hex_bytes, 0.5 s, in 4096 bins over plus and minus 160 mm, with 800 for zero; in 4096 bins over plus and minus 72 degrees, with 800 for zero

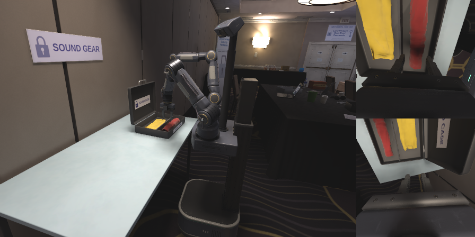R -78 257 1660, -20 98 7, -92 -22 34, 29. L -67 493 1392, 1 100 4, 94 1 -35, 56. Base. Camera 615, 1 33 94, 100 -4 0

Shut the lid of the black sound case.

BE9B4C4D8790803801BBE1877646267FB96F7FF7D4800800800
